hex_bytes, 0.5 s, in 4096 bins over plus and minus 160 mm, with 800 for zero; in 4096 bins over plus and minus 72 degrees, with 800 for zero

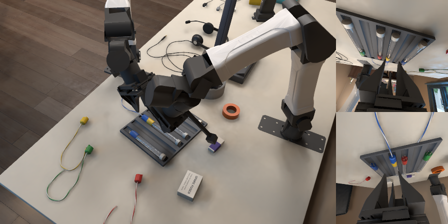R -82 653 592, 41 82 -40, 69 1 72, 31. L 4 655 513, -40 83 39, -65 4 -76, 31. Camera 724, 0 75 66, 100 0 0

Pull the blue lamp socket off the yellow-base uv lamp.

7EA82E8157EE80A7E39587BB7BC85782380B834935
